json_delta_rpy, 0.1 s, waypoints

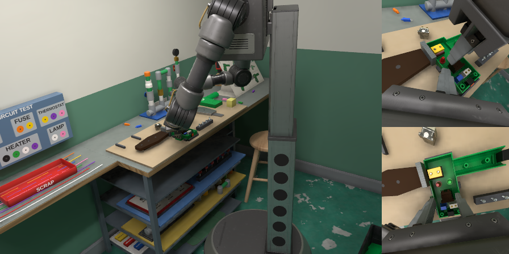R 401 -138 90, 16 -6 -98, -39 -92 0, 48. L 408 -84 64, 28 -73 -62, -93 -36 0, 0. Base. Camera -134 1411 797, 27 -87 -41, -96 -26 -8

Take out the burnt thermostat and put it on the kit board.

{"right": {"position": {"x": 0.2, "y": -0.6, "z": -48.2}, "rotation": {"roll": -0.4, "pitch": 0.3, "yaw": 0.5}}, "left": {"position": {"x": -1.3, "y": 2.8, "z": -9.9}, "rotation": {"roll": 1.1, "pitch": 0.4, "yaw": 0.1}}}
